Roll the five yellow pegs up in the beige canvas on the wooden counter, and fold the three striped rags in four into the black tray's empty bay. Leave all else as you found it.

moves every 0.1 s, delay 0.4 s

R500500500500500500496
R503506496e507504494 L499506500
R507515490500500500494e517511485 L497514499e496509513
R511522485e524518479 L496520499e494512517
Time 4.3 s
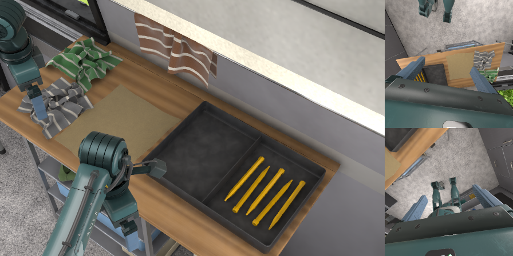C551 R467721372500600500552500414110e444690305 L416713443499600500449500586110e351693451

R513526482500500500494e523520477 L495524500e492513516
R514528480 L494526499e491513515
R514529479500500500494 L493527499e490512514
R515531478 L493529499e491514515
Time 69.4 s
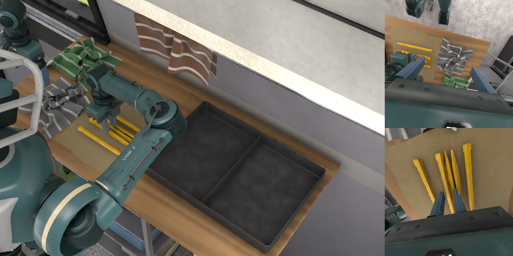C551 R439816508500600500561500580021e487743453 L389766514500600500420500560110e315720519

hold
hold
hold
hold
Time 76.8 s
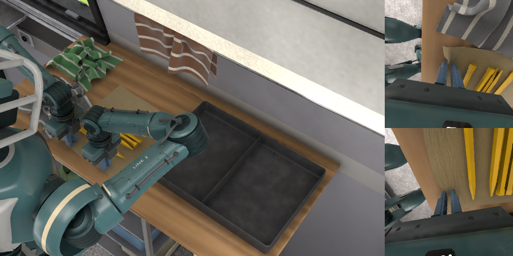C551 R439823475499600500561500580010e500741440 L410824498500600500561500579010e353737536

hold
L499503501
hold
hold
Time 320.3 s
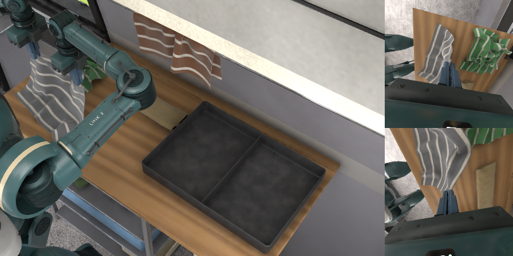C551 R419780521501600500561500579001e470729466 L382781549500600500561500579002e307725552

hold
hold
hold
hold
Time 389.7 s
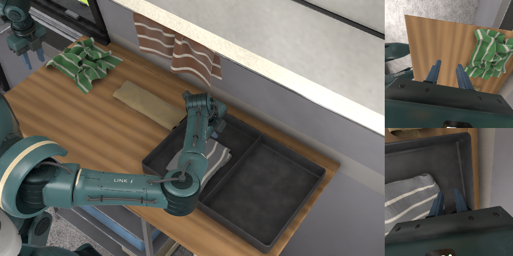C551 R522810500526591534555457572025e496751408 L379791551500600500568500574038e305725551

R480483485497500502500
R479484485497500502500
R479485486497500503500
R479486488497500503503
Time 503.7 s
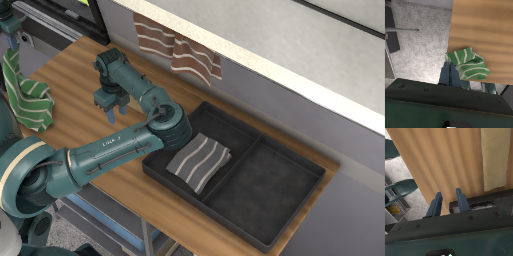C551 R449790495497600500565502576033e490723433 L360788566500600500574500432002e288731545

R480503515498511508500
R479504516498511509500
R478504517498512509500
R476504517498512509500
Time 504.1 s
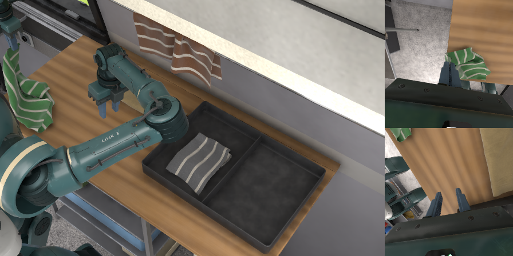C551 R441791501485599498574512566033e488724439 L360788566500600500574500432002e288731545

R475505518498512508500e492506516
R474505519497512509500e491507517
R474506518496511509500e490510518
R474508518495510510497e489514519
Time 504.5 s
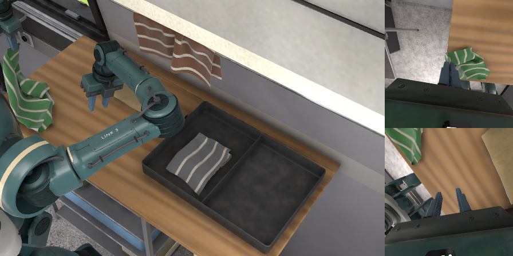C551 R433792507474597498582523553033e486728445 L360788566500600500574500432002e288730545

R473510517495509510500
R473512517495509509500
R473513517495509509500
R474514517495508509500
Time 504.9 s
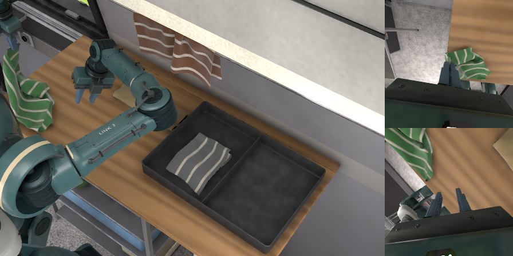C551 R420795516460591499586538535033e482732453 L360788566500600500574500432002e288730545

R476515516495508508500
R476515515495507508500e485516514
R478513514496507507500
R481512512497506506500
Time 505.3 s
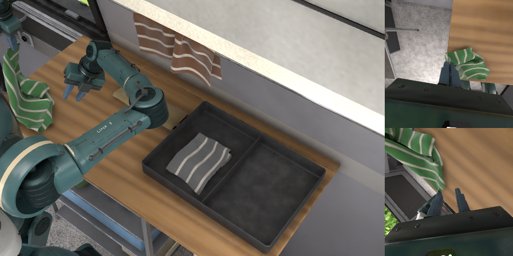C551 R408800524447585498583553519030e477740461 L360788566500600500574500432002e288730545

R483511510497505505500
R486509508498504504500
R492505505499502502500
hold
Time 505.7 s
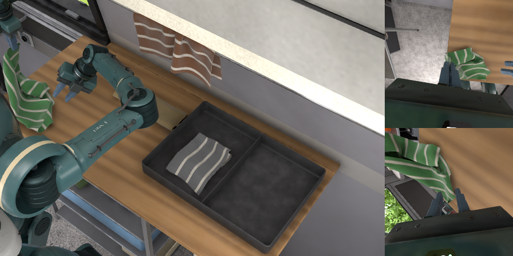C551 R399806530438579498578562508030e470748467 L360788566500600500574500432002e288730545

hold
hold
R499503500
R498506501500500500497
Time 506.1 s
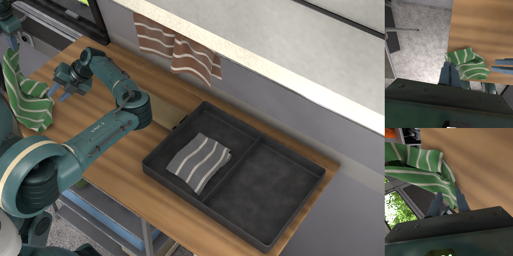C551 R394809534434575499575566501030e466753470 L360788566500600500574500432002e288730545

R497508501500500500497
R496508500
R494508500
R493508500
R492508500
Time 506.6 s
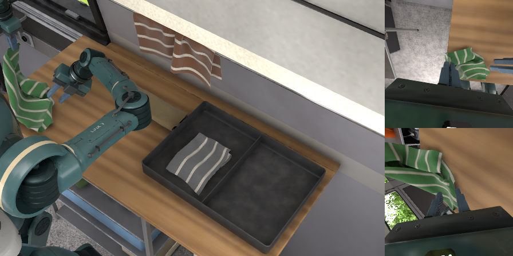C551 R393811534434575499575566501030e465754470 L360788566500600500574500432002e288730545

R492507500
R491505500
R490504500
R490503500
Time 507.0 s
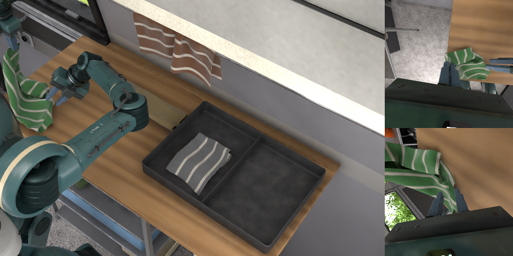C551 R390815534434575499575566501027e464756471 L360788566500600500574500432002e288730545

R491501500e495498504
R492500500e496497503
R493500500e497498502
hold
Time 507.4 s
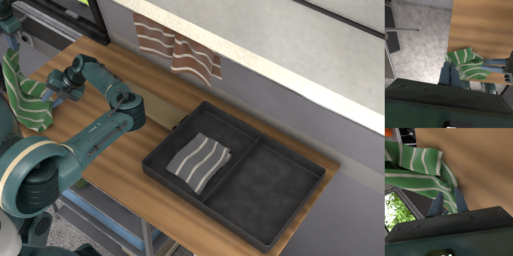C551 R386817534434575499575566501027e461757473 L360788566500600500574500432002e288730545

R499500500
hold
hold
R499500500500500500497
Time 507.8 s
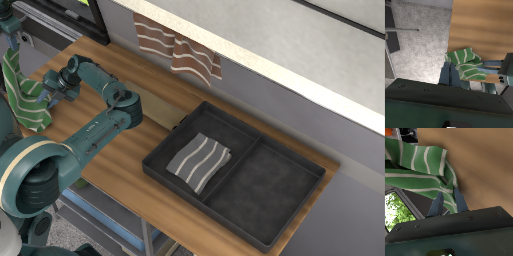C551 R383817534434575499575566501027e460757474 L360788566500600500574500432002e288730545

R498500500
R497499500
R497499500500500500487
R498500500
R498500500
R499500500500500500494
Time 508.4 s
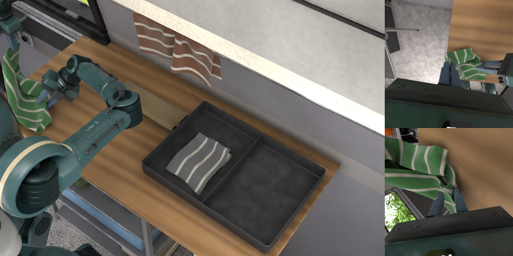C551 R383817534434575499575566501024e459757474 L360788566500600500574500432002e288730545

R499500500500500500494
hold
hold
hold
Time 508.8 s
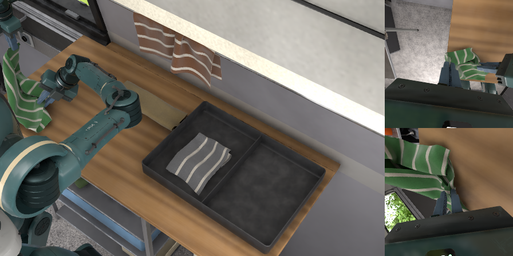C551 R381817534434575499575566501011e459757474 L360788566500600500574500432002e288730545

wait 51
R500500500500500500504
hold
R500500500500500500495
hold
hold
hold
hold
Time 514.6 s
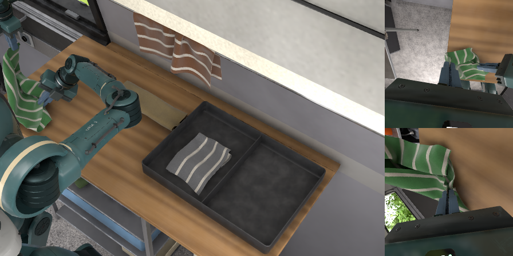C551 R381817534434575499575566501003e459757475 L360788566500600500574500432002e288730545

hold
R504495500501499500500 L501496499500497500500
R508490500502498501500 L502492498500493500500
R510487500502498501500 L504490497500492500500
R511486500502497500500 L504490497499491500500
R512485500503497500500 L504489497499490500500
R512485499503497500500 L504488497500490500500
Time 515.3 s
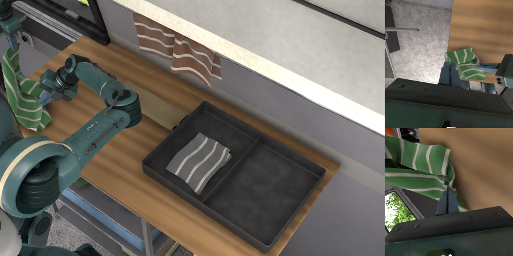C551 R382816534434575499575566502002e459756474 L360787566500600500575500434002e289730545

R512483497504496500500 L505488496500489500500
R512483495506496499500 L504488496500489500500
R513482494508496498500e515485490 L505487496500488500500
R514480494510495497500e516482488 L506487495500488500500
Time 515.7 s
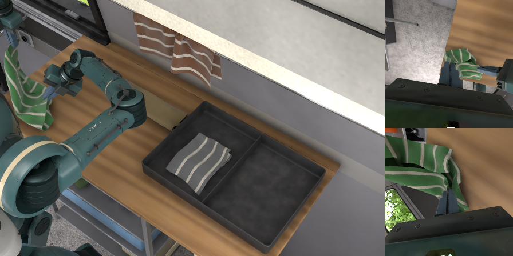C551 R386811534433575499574567507002e463754472 L362783565500600499582500443002e290728545

R514480493511495496500e516481487 L505488495500487500500
R515480492512495495500 L505488494500486500500
R516479492512495495500 L506488493500486500500
R516478492512495496500 L506487493500486500500
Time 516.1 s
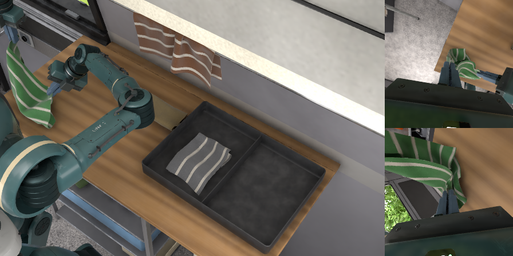C551 R392802532435576502575564518002e469749469 L364777563500600500591500460002e291726546

R517478491513495496500 L506487493500486500500
R517478491513495495500 L506488492500486499500
R518477490513495495500 L506488492500485500500
R518477490514495495500 L506488491500485500500
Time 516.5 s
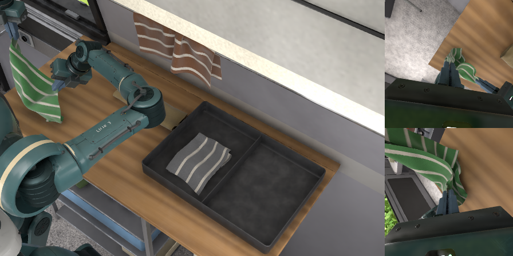C551 R399793528439579511577554534002e476741462 L366772560500600500598500479002e293723546

R519477489514495495500e514486474 L507488491500485500500e505490498
R518478489513495495500 L507489490500485500500e506489498
R518479489513495495500 L507490490499485500500e506491499
R519479488512494495500 L507490490499485500500
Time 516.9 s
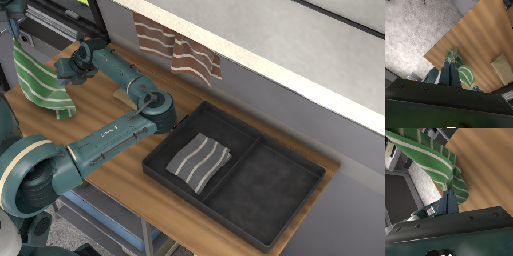C551 R406784524444579523577540549002e483735452 L369766557500600500600500501002e295721546

R518479487508494496500 L507490490500484500500
R517479485504495497500 L507490488500484500500
R516479484503495497500 L507490488500485500500
R515479483503495496500 L507490488500485500500
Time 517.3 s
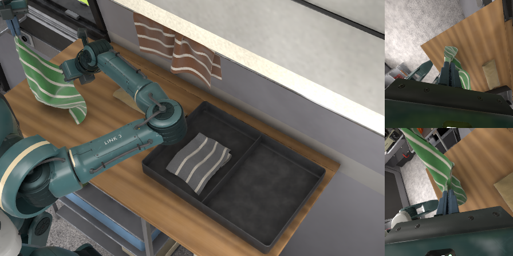C551 R414774519448577536575523562002e489730441 L372761553500600500597500524002e298716546

R514480482502495497500 L507491487500485500500
R513481481502495497500e503494480 L507491486500486499500
R513483480502495497500e503494478 L507492485500486499500
R513485479502495497500 L506494485499486500500
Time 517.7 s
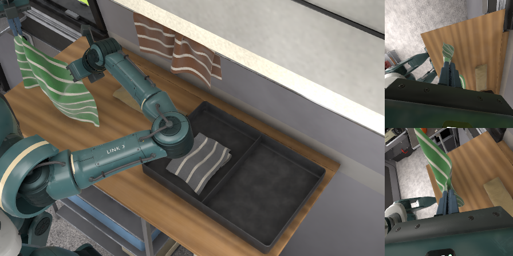C551 R422765513449577539571513569002e492729430 L375757548500600500589500546002e301713545

R513488479502495497500 L507495485499487500500e507488496
R514491479502496497500 L507497484500488500500
R514494479502497498500 L507498483500489500500
R513497478500497498500 L507499482499492500500
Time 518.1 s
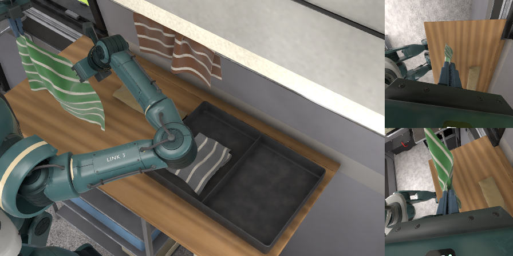C551 R428756504450578538566507575002e494727421 L378753542501600500577499564002e304709545

R514498477 L507500481499496501500
R513498475498498499500 L507500479499499501500
R512499474497498499500 L507500478499500501500
R511500474497499499500 L506500478
